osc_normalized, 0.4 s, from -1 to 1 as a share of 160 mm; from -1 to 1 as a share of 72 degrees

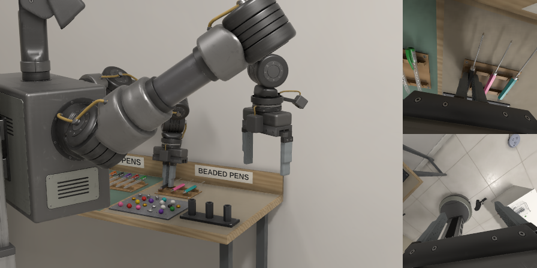R 428 -346 278, 0 0 -100, 0 -100 0, 110. L 632 367 25, -16 -8 -98, 43 -90 0, 11. Camera -478 -1349 640, 58 79 -21, 81 -59 -1

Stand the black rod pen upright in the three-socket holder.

[0.000, 0.000, 0.000, 0.000, 0.000, 0.000, -1.00, -0.030, -0.159, 0.239, -0.040, -0.109, -0.088, 0.85]
